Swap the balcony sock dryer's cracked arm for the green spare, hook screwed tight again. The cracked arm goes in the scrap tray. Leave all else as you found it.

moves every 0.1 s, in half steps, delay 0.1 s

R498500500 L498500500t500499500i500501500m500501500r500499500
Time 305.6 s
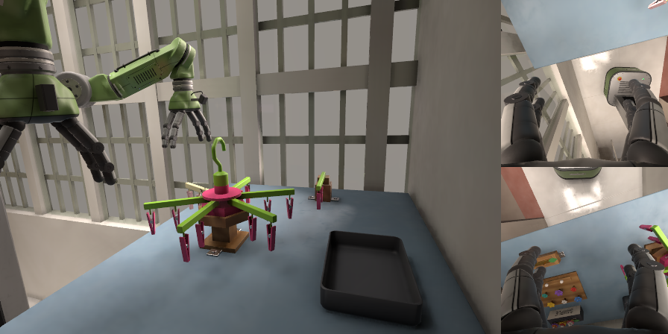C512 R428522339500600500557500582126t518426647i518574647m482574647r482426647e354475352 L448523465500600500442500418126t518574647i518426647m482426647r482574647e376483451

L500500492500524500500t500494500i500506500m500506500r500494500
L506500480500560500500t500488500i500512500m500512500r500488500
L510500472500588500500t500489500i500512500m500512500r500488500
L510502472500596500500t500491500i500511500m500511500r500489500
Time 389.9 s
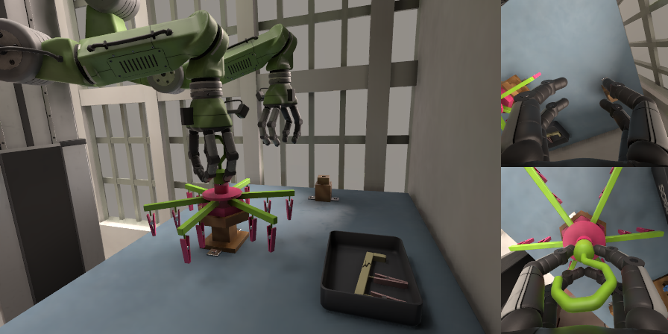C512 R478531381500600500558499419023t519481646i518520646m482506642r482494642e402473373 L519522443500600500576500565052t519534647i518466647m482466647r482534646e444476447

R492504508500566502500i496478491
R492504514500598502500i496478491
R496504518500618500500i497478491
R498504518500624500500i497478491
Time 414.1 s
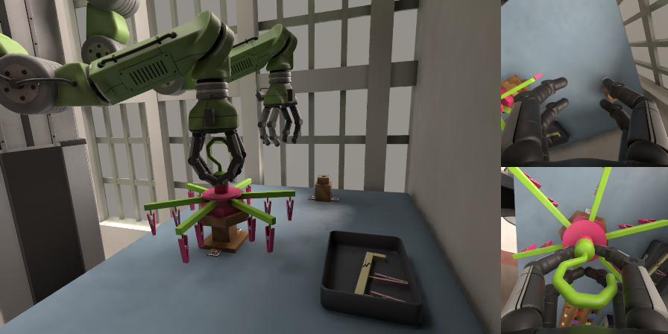C512 R481532379500600500599499485023t518481647i518520647m482507642r482493642e406486372 L519522443500600500576500565052t519534647i518466647m482466647r482534646e444477447

R492500502500546500500
hold
R498502500500502500500
hold
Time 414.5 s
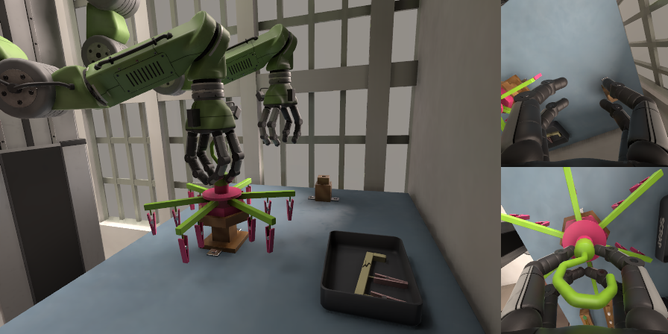C512 R479532380500600500584500446023t518481647i518520647m482507642r482493642e404488373 L519522443500600500576500565052t519534647i518466647m482466647r482534646e444477447

hold
R498500498
R498500498500498500500t500506498i499491497m500499499r500501499
R498500498500494500500t500499500i500499500m500499500r500501500
R500500498500482500500i500501500m500501500r500499500
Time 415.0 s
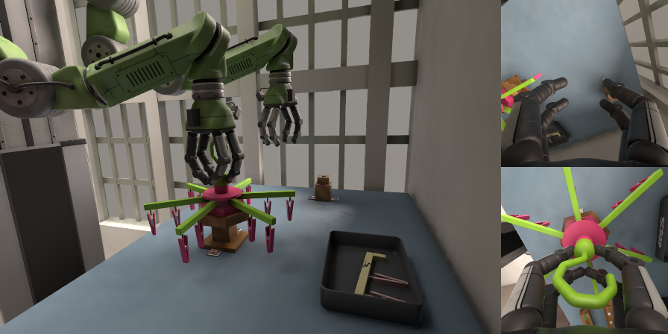C512 R479532380500600500584500446023t518481647i518520647m482507642r482493642e404487373 L519522443500600500576500565052t519534647i518466647m482466647r482534646e444477447

R502502496500466500500t500499500i500502500m500502500r500498500
R506502496500440500500t500499500i500502500m500503500r500497500
R510500498500410500500t500498500i500503500m500503500r500497500
R514500500500390500500t500493500i500506500m500513503r500488503
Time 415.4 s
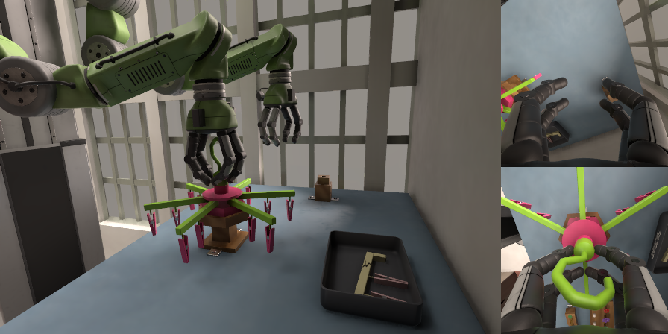C512 R480532379500600499595500468028t518478647i518522647m482508642r482491642e405487372 L519522443500600500576500565052t519534647i518466647m482466647r482534646e444477447

R516500502500382500500t500495500m500514504r500486504
R516502504500380500500i500503500m500513503r500487503
R514500508500380500500m500508502r500492502
R510500512502382500500m500505501r500495501
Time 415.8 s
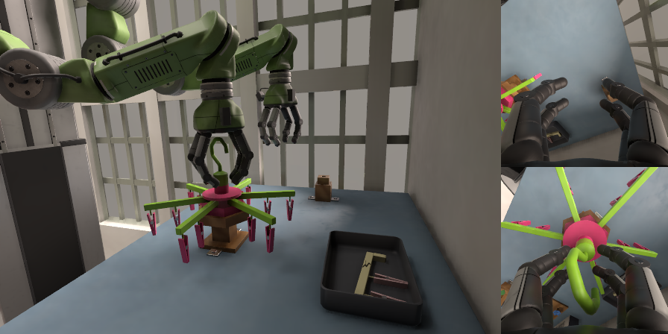C512 R484532379500600499588500547038t518473647i518527647m482522646r482478646e408484373 L519522443500600500576500565052t519534647i518466647m482466647r482534646e444477447

R508500516500382500500
R504500518500380498500
R500502518500380498500
R496502516500382500500
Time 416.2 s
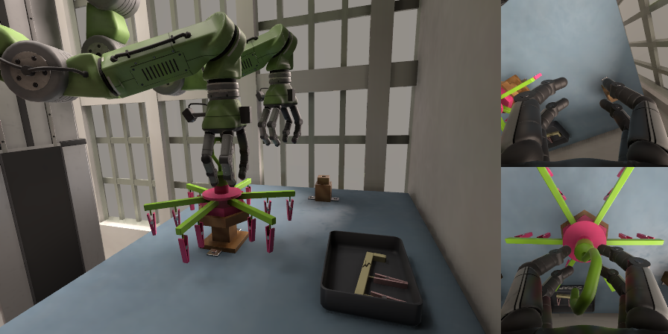C512 R486532382500600500522500598038t518473647i518527647m482526647r482474647e410481374 L519522443500600500576500565052t519534647i518466647m482466647r482534646e444477447

R492500516500382500500
R490500516500382500500
R486500514500380500500
R484502512500380500500
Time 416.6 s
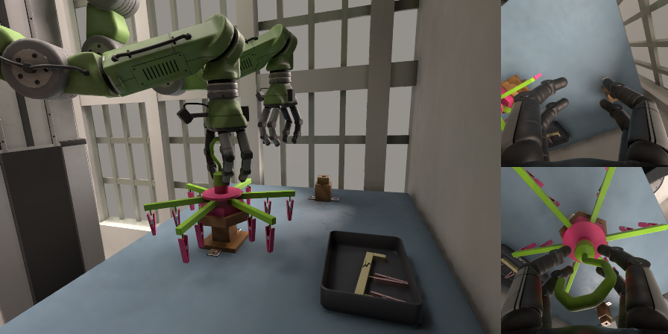C512 R485532386500600500442500581038t518473647i518527647m482526647r482474647e409480375 L519522443500600500576500565052t519534647i518466647m482466647r482534646e444477447

R480502508500380500500
R480502504500382500500
R480500500500382500500
R480500496500380500500
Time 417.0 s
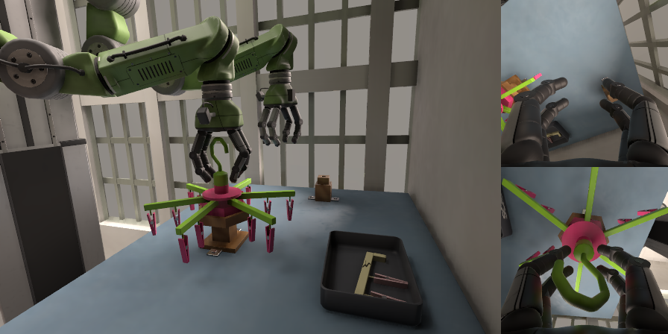C512 R482532388500600500400500509038t518473647i518527647m482526647r482474647e406480376 L519522443500600500576500565052t519534647i518466647m482466647r482534646e444477447

R480502492500380500500
R482502490500380500500
R486502486500382500500
R488500484500382500500
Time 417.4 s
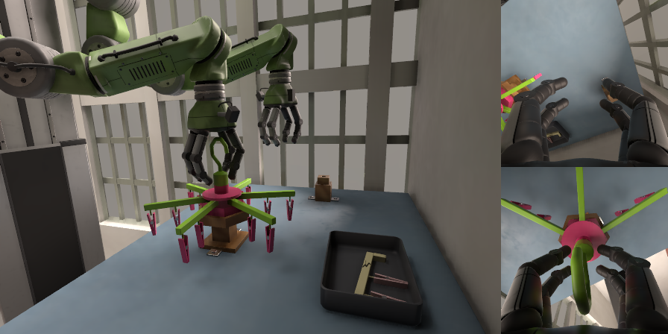C512 R479532387500600500428500431038t518473647i518527647m482526647r482474647e403479375 L519522443500600500576500565052t519534647i518466647m482466647r482534646e444477447

R492502482500382500500
R494500486500406500500
R496500494500450500500
R498500498
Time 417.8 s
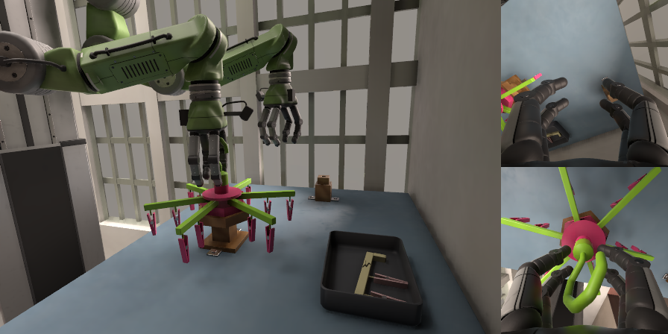C512 R477532383500600500498500400038t518473647i518527647m482526647r482474647e401477374 L519522443500600500576500565052t519534647i518466647m482466647r482534646e444477447

hold
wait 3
R496502500
hold
hold
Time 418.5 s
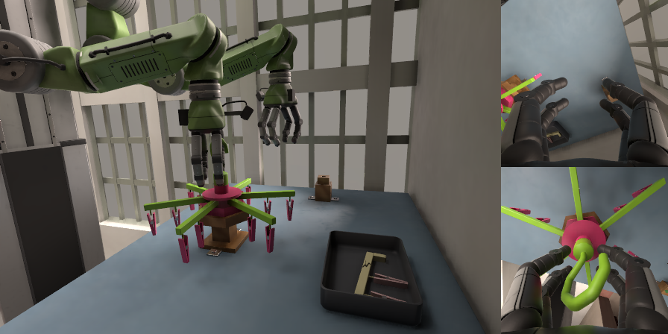C512 R477532383500600500504500400038t518473647i518527647m482526647r482474647e401477374 L519522443500600500576500565052t519534647i518466647m482466647r482534646e444477447

hold
R498502502500516500500t500506500i500494500m500494500r500506500
R498502504500532500500t500512500i500488500m500489500r500511500
R500502506500536500500t500504499i500494499m500495499r500505499
R500502506500532500500t500510496i500486495m500486495r500514495
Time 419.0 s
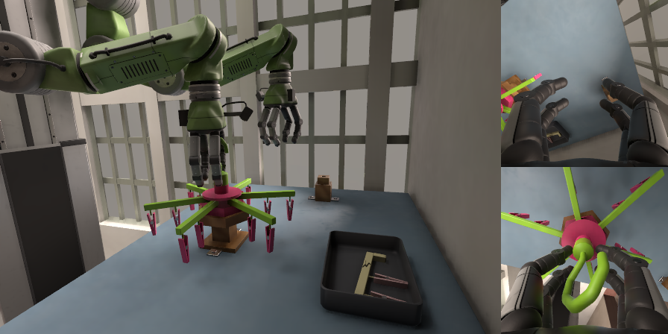C512 R477532384499600500494500400029t518478647i518522647m482522647r482478647e401477374 L519522443500600500576500565052t519534647i518466647m482466647r482534646e444477447

R500502504500528500500t500518491i500476488m500478489r500522489
R500500504500532500500t500522490i500470485m500474486r500526486
R502500508500564498500t500520491i500472486m500483491r500517491
R506500512500600498500t501522491i500470486m500485493r500515493
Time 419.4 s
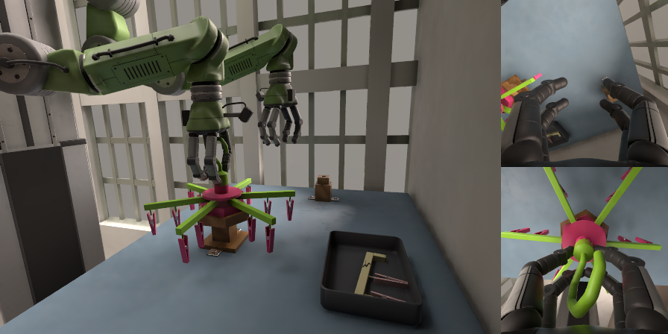C512 R477532385499600500471500404022t518481646i518519645m482505640r482494640e402478374 L519522443500600500576500565052t519534647i518466647m482466647r482534646e444477447

R510500514500618500500
R512500510500622500500
R514500506500624500500
R516500502500624500500
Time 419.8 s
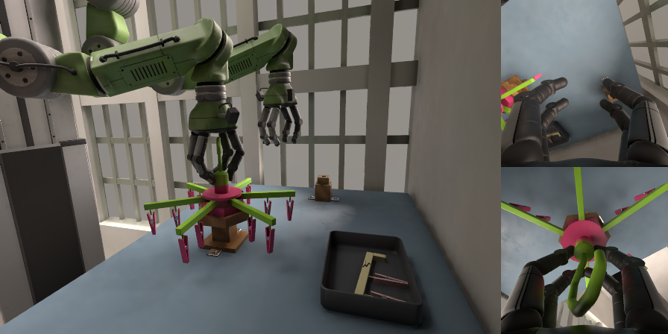C512 R480532387499600500413500451022t519481646i518519645m482505641r482495641e404479375 L519522443500600500576500565052t519534647i518466647m482466647r482534646e444477447

R516500498500626500500
R516500496498626500500
R514500492498624500500
R512500488500624498500
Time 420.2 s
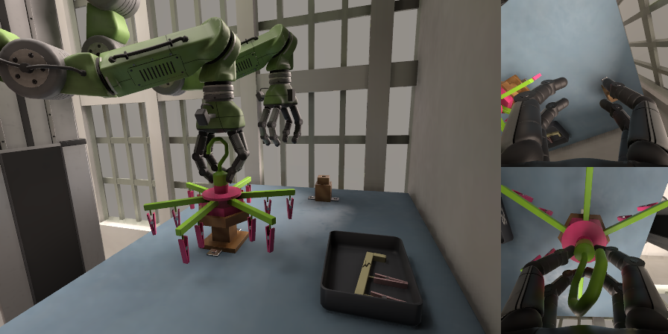C512 R483532388499600500407499537022t519481646i518519646m482505641r482495641e408480376 L519522443500600500576500565052t519534647i518466647m482466647r482534646e444477447

R508500484500624498500
R504500482500624500500
R502500482500624500500
R498500480500624500500
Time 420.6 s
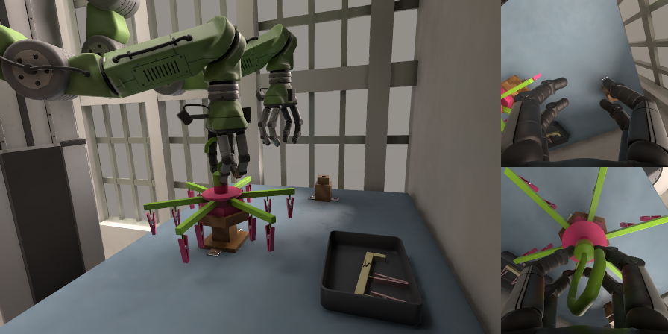C512 R486532385500600500469500595022t519481646i518519646m482505641r482495641e410480375 L519522443500600500576500565052t519534647i518466647m482466647r482534646e444477447

R494500480500624500500
R490500482500624500500t500521491i500468485m500485492r500515492
R486500486500624500500
R484500488498618500500
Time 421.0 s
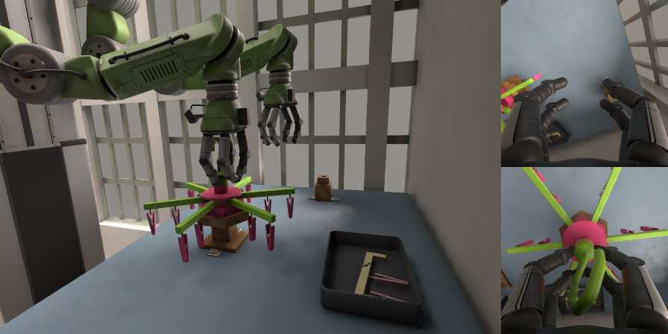C512 R485533381500600500554500584022t518481646i518519646m482505641r482495641e409482373 L519522443500600500576500565052t519534647i518466647m482466647r482534646e444477447

R484500492500600500500
R488500494500576500500
R488500496500564500500
R488500498500562500500
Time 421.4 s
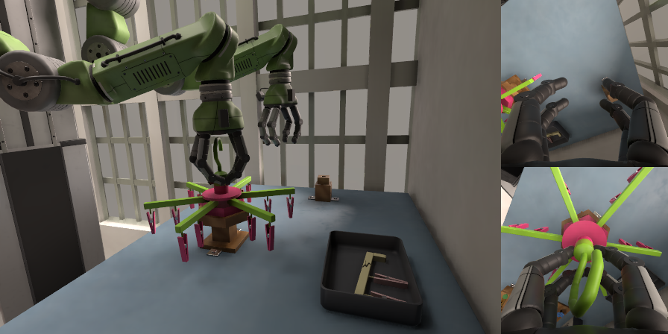C512 R483533379500600500596500528021t518481646i518519646m482505641r482495641e407485372 L519522443500600500576500565052t519534647i518466647m482466647r482534646e444477447

R488500500500562500500
R488500500500562500500
R488500502500562500500
R490500504500558500500
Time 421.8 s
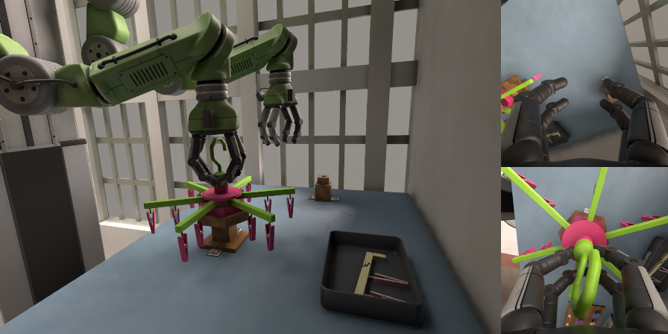C512 R481533379500600499599500485021t517481646i518518646m482505641r482495641e406486372 L519522443500600500576500565052t519534647i518466647m482466647r482534646e444477447

R492500502500538500500
hold
hold
R498500500502502500500
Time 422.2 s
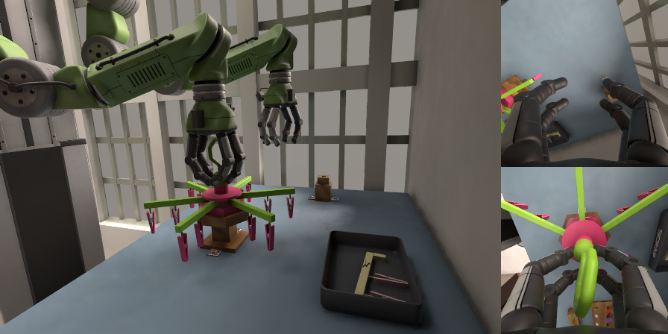C512 R480533379500600499591500459021t517481646i518519646m482505641r482495641e405487373 L519522443500600500576500565052t519534647i518466647m482466647r482534646e444477447

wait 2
Rt501516494i500476490m500488495r500512495
R498498500t500506498i500491497m500496498r500504498
Rt500499500i500501500m500501500r500499500
Rt500499500i500501500
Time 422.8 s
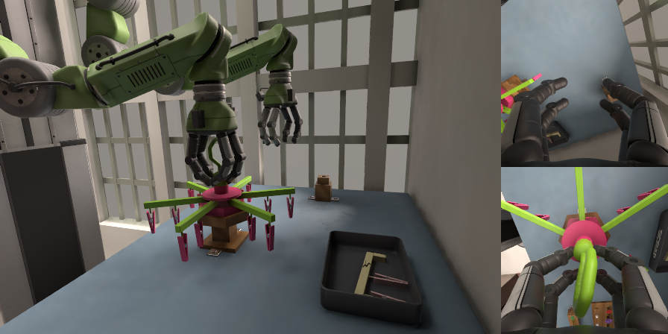C512 R480532379500600500591500459022t517481646i518519646m482506641r482494641e405487372 L519522443500600500576500565052t519534647i518466647m482466647r482534646e444477447

Rt500499500i500501500m500501500r500499500
Rt500498500i500501500m500502500r500498500
Rt501495499i500505499m500508501r500492501
Rt501488500i500513500m500519504r500481504
